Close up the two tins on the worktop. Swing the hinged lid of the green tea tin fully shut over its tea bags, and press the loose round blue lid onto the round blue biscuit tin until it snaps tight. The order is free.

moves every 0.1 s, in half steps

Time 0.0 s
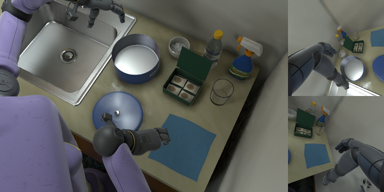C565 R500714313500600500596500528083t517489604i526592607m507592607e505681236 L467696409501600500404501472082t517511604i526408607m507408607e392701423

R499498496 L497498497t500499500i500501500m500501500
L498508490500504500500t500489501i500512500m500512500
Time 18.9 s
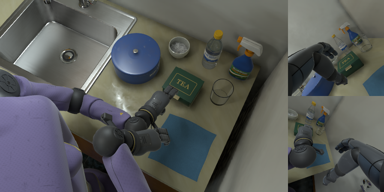C565 R500714313500600500596500528083t517489604i526592607m507592607e505681236 L518755366527587542453550427070t517503606i526417607m507417607e434757366

L480478537491504505500
L467466561487506511500t500489500i500511500m500511500
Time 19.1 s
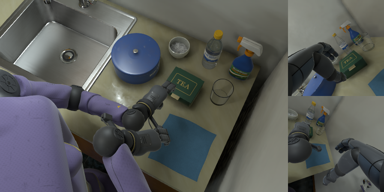C565 R500714313500600500596500528083t517489604i526592607m507592607e505681236 L515752371526589538450546426053t517495606i526426607m507426607e432757369

L457460580482508515500t500496500i500504500m500504500e479486559
L452462590480508516500t500497500i500504500m500504500e475482567
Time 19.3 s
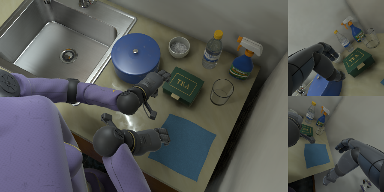C565 R500713313500600500596500528083t517489604i526592607m507592607e505681236 L510748380521593530445537425048t517492606i526428607m507428607e429756375

L451466593480508516500t500497500
L449476593479510518500
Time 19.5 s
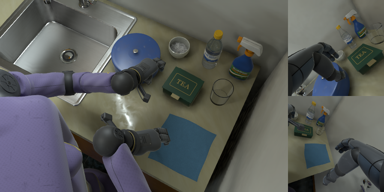C565 R500714313500600500596500528083t517489604i526592607m507592607e505681236 L505745390516596522441528424045t517491606i526430607m507430607e426754382

L449486593479510518500i500503499
L447494594478510516500t501490499i500509498m500505499
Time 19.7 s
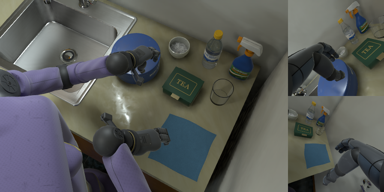C565 R500714313500600500596500528083t517489604i526592607m507592607e505681236 L499744401510598514436517425043t517490606i526431607m507431607e422752388

L447504594478510516500t500496499i500504499m500502499
L451516586482508515500t500501500i500499500m500499500
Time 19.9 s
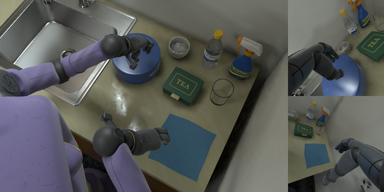C565 R500713313500600500596500528083t517489604i526592607m507592607e505681236 L495745409506600507433510426034t517485605i526435606m507435606e417750393

L455526576485506512500t500504500
L469530556492504507500
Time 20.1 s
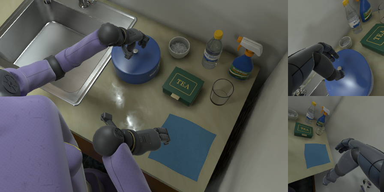C565 R500714313500600500596500528083t517489604i526592607m507592607e505681236 L489749419501600500431501428040t517488606i526432606m507432606e412750396

L479530535
L490518514
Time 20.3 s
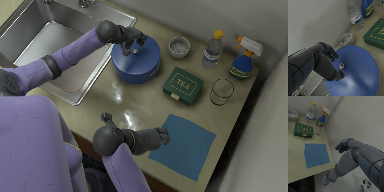C565 R500714313500600500596500528083t517489604i526592607m507592607e505681236 L487752422500600500431500428041t517488605i526431606m507431606e409750397

L496504501
hold
hold
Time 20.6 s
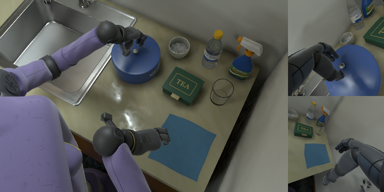C565 R500714313500600500596500528083t517489604i526592607m507592607e505681236 L487753422500600500431500428041t517488605i526431606m507431606e408750397

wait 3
L499496496
hold
L499496496
hold
hold
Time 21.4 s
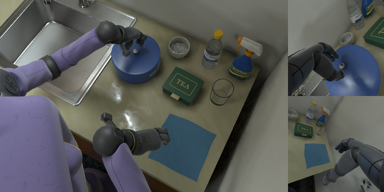C565 R500714313500600500596500528083t517489604i526592607m507592607e505681236 L487752422500600500431500428041t517488605i526431606m507431606e408750397

L499514496498500501500
L499530496
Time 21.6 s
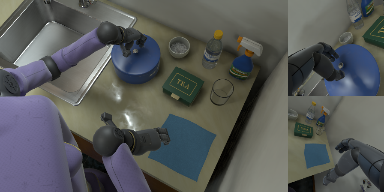C565 R500714313500600500596500528083t517489604i526592607m507592607e505681236 L487755422500600499431500428041t517488605i526431606m507431606e408751396

L499536496
L499534496
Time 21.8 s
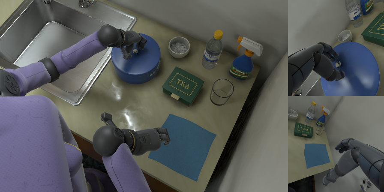C565 R500714313500600500596500528083t517489604i526592607m507592607e505681236 L487758422500600499431499428041t517488605i526431606m507431606e406752395

L497530497
L497524499
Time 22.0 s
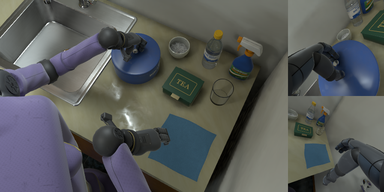C565 R500713313500600500596500528083t517489604i526592607m507592607e505681236 L487761422501600500431500428041t517488605i526432606m507432606e405753394

L497528497
L497536497
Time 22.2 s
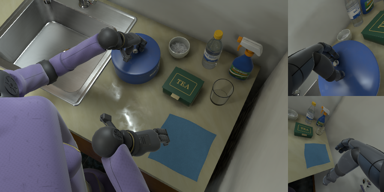C565 R500713312500600500596500528083t517489604i526592607m507592607e505681236 L488761422502600500431501428041t517489605i526432606m507432606e405753394

Lt500500501m500498501
L497538497i500498501
